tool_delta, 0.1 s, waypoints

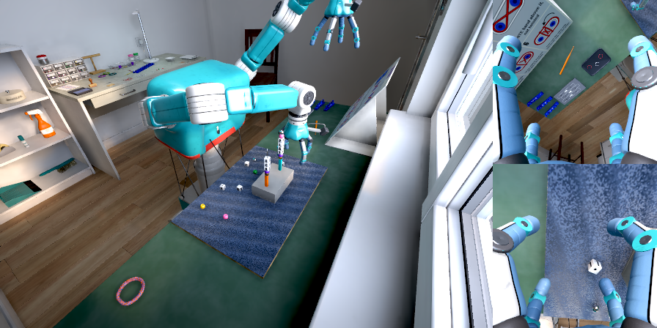R 148 464 667, 0 100 0, -94 0 -35, 91, tips 0 -54 123, 50 0 123, 0 51 124, -51 0 124. L 283 146 842, 0 100 0, -57 0 -82, 126, tips 0 73 123, 73 0 123, 0 -73 123, -73 0 123. Base. Camera 514, -3 60 80, 100 5 0

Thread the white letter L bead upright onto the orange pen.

R498518487501500502479t500509500i485500500m500485500r514500500 L499499500500500500500
